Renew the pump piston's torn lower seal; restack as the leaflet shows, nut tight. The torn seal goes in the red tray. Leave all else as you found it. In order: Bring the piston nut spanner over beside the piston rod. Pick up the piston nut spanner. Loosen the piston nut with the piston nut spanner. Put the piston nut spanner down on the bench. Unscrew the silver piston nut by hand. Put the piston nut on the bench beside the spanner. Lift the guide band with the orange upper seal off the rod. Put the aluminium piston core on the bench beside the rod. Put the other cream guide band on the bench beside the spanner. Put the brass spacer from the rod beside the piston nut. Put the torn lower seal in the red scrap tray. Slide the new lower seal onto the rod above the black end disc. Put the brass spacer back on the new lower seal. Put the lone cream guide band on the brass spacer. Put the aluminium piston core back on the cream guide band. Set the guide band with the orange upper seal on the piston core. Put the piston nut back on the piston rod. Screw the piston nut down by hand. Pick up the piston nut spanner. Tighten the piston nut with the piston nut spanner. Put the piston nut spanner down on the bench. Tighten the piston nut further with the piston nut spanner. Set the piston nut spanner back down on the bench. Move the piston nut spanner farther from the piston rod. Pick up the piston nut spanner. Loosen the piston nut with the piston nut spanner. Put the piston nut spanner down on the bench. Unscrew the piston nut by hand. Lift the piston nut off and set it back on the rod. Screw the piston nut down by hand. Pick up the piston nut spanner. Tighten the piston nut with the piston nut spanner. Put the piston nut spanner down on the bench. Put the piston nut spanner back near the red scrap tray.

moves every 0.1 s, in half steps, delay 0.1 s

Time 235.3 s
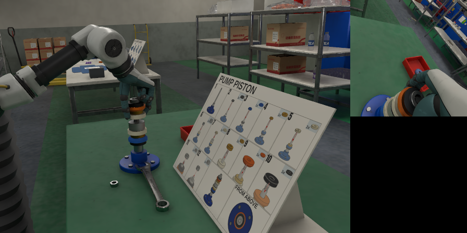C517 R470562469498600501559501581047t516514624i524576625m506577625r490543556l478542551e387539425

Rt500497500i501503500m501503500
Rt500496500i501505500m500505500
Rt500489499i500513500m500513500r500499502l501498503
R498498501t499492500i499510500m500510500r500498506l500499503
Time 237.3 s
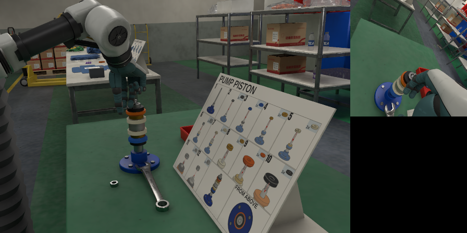C517 R465552447498600503515497599035t515521625i524572625m507572625r490540566l478539560e392516393

R476626477501484497500t500505499i500496499m500496499
R478622476501484497500t500501500i500499500m500499500
R478616476501484497500t500501500
R479598480499486498500t500499500m500501500
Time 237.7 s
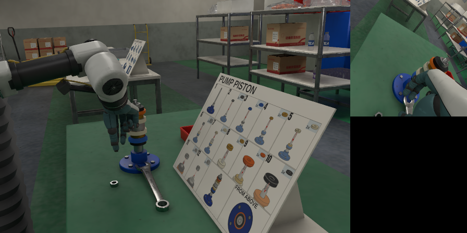C517 R460576441499600504503496600028t515525624i524568625m507568625r490540566l478539560e386524397

R484570487499490498500
R490538495
R495512498499498498500
hold
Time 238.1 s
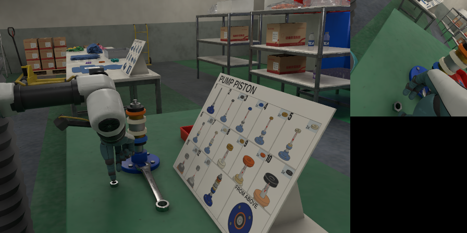C517 R458592438499600505496495600030t515524624i524569625m507569625r490540566l478539560e385529402

hold
R499496503
hold
Rt500496501i499505501m499496498
Rt500485502i497517502m498484487
Rt501477501i495526500m499477470
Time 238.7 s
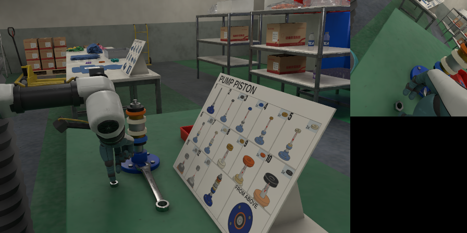C517 R457592438500600504495496600031t515523624i524571626m506568624r490540566l478539560e385529402

Rt500470498i494525498m500482461
Rt500479497i494519496m501492467
Rt500488497m501498485
Rm501499493
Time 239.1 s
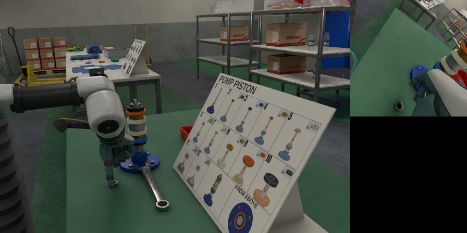C517 R457592438500600505495495600066t515492624i517601625m505544582r490540566l478539560e385529402

Rm500500496
Rt500499500m500500497
hold
hold
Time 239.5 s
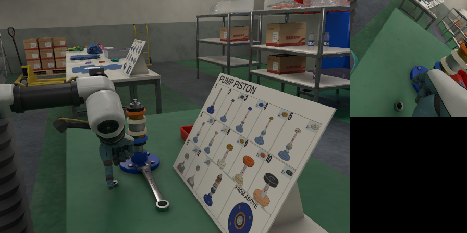C517 R457592438500600505495495600072t515488623i515605623m506544575r490540566l478539560e385529402

hold
hold
R498500501t500509501i500484501
Rt500512501i500481497
R499504503t500513501i500484493
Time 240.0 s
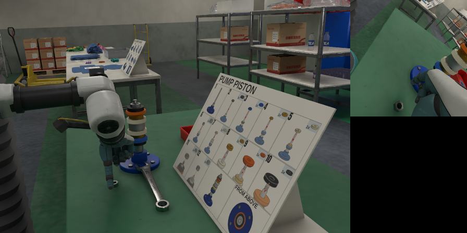C517 R457592438500600504495496600067t515490624i515601624m506544574r490540566l478539560e385529402

R499504503t500510497i501487484
R499508503t500511490i501489487
R499506503t500512483i501490492
R499508503t500510485i501493498
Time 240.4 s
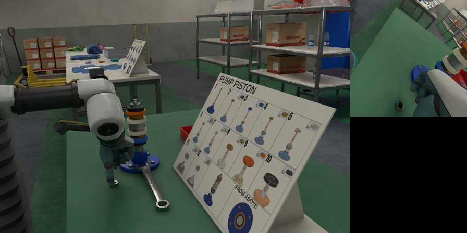C517 R457594438500600505495495600038t516507621i516577609m506544574r490540566l478539560e385530403

R499506503t501511492
R499506503500502500500t500501500
R499506503t500502499i501495499m500500497r500500498l501501498
R499508503t500503499i500499500m500500499r500500501l501500500
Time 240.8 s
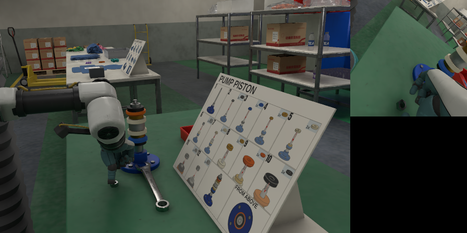C517 R457596438500600505496495600022t516520607i517570608m506544574r490540566l478539560e385531404

R499508503t501505499m500500501r500500501
R499506503t501504500l500500501
R498506501t500501500i500499500m500500501
R498506501t500501500i500501500
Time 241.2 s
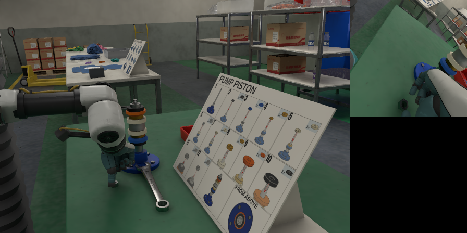C517 R457598439500600505496495600018t517523607i517569607m506543574r490540566l479539559e385531405

R498506501i500501500
R499506503
R499508503
R499512503
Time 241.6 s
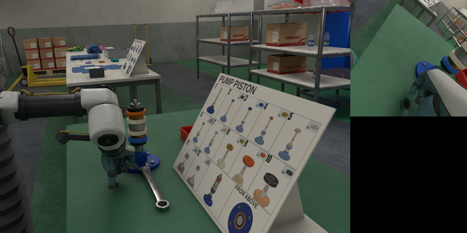C517 R457599438500600505496495600017t517524607i517570608m506543574r490540566l479539560e385532406

R499514503
R499512503
R498508501
R498504501
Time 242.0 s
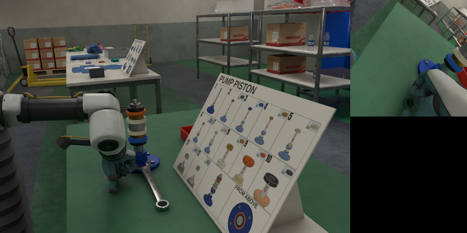C517 R457602439500600505496495600017t517524607i517570608m506543574r490540566l479539560e386533409

hold
hold
Rt501504500i501495500
hold
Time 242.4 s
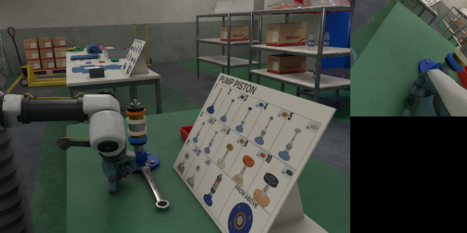C517 R458603438500600504496496600017t517525606i517570608m506543574r490540566l479539560e386533409

Ri500495500
Rt500503501i500495500
Ri500495500
Rt500502501i500495500
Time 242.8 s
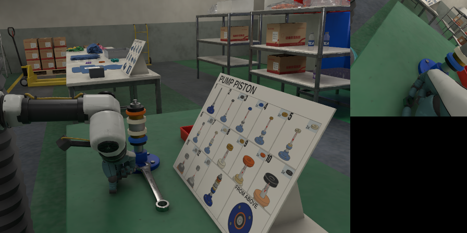C517 R458603438500600504496496600009t517529606i518562608m506543574r490540566l479539560e386533409

Rt500503500i500495500
Rt501500500i500499499
Rt501503499i501497498m500500497r500500497l500500498
hold
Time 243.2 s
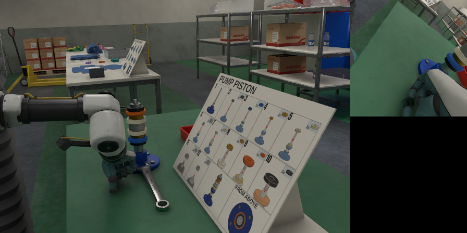C517 R458603438500600504496496600007t517530606i518561608m506543574r490540566l479539559e386533409

Rt500503499i500496498m500500497r500500497l501500497
R497496503i500495498m500500497r500500497
R497490503m500500497r500500497l501501498
R496470501i501495498m500500497r500500497l500500498
